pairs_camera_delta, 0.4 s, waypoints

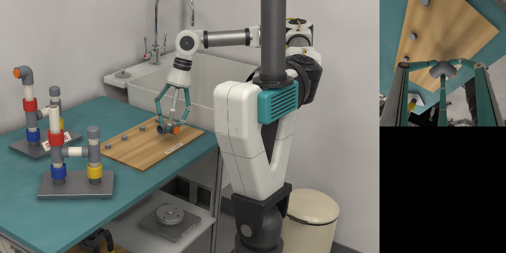R -72 2 1638, -23 94 25, 85 32 -42, 37, tips 0 -23 198, 21 12 199, -24 14 199. Base. Camera 759, 5 -90 -43

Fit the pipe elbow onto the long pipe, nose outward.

position x=+1 y=-52 z=-27 rotation rx=-1.0 ry=+1.2 rz=-0.3 grip=-15 thumb thumb_x=+0 thumb_y=+15 thumb_z=-4 index index_x=-20 index_y=-11 index_z=-8 middle middle_x=+22 middle_y=-13 middle_z=-8 | base forward=+0 left=+0 turn_left=+0.0
